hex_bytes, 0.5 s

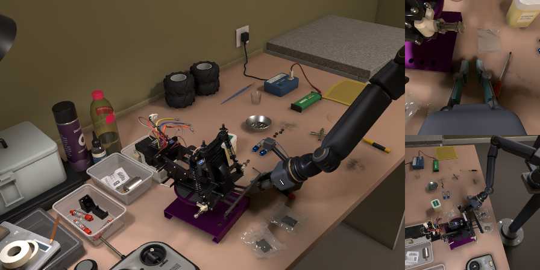R 98 708 807, -68 63 37, 47 0 88, 17. Camera 738, -4 55 83, 100 7 0

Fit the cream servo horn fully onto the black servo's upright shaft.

7FA7128907E882580FD16
